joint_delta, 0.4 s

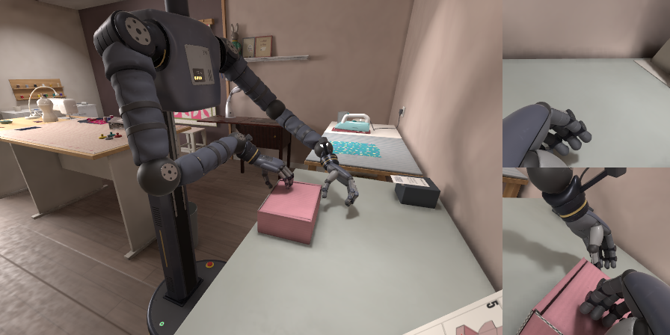R joints 23 18 -83 109 -22 -73 79, 373 70 945, 21 17 -96, 95 21 24, 50, tips 15 15 124, 21 79 125, 4 81 126, -12 79 121, -28 82 109. L joints 36 33 -62 67 112 -23 -9, 575 89 922, -12 -75 -66, -99 15 0, 61, tips 16 -8 124, 21 -84 126, 5 -84 125, -13 -85 122, -28 -87 109. Torso joints 895. Base. Camera 602 -665 1316, -39 84 -37, 91 42 -1

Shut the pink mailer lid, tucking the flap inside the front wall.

R504499509517518485485498t500500500i500500500m500495499r500501500l500500500 L510507505499502486504501t500500500r500500500 B500500500
